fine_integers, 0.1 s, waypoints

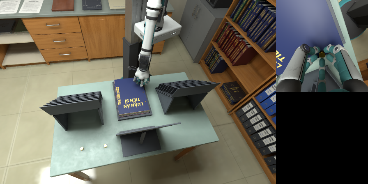R 325 -267 78, 0 0 -100, 27 96 0, 27, tips 0 -22 146, 20 -7 147, 13 18 147, -12 18 146, -21 -7 147. Base. Camera 865 -737 978, -44 37 -82, 55 83 8
32504,-26677,7802,-4218,-31114,1,2738,0,-2161,14632,2038,-657,14666,1286,1768,14659,-1246,1764,14606,-2080,-676,14670,0,0,0

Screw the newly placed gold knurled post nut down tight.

32440,-26642,7783,8009,-30340,-7,2554,0,-1973,14637,1788,-607,14666,1186,1568,14659,-1210,1686,14591,-1831,-626,14670,16,84,4
